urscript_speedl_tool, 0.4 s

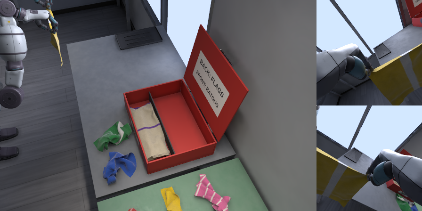R -602 947 1303, 25 96 9, 91 -27 32, 0, tips 19 56 150, 28 67 154, 6 66 153. L -682 946 1541, 24 97 9, -91 25 -32, 0, tips 16 -54 151, 31 -60 154, 5 -64 156. Base. Camera 1254, 0 78 63, 100 0 0

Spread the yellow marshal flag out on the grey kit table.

speedl(in_tool([0.000, 0.000, 0.000, 0.00, 0.00, 0.00]), a=5) # right
rq_move(255) # right
set_thumb([0.000, 0.000, 0.000]) # right
set_index([0.000, 0.000, 0.000]) # right
set_middle([0.000, 0.000, 0.000]) # right
speedl(in_tool([0.001, 0.000, 0.000, 0.00, 0.00, 0.00]), a=5) # left
rq_move(255) # left
set_thumb([0.000, 0.000, 0.000]) # left
set_index([0.000, 0.000, 0.000]) # left
set_middle([0.000, 0.000, 0.000]) # left
set_base([0.000, 0.000, 0.000])
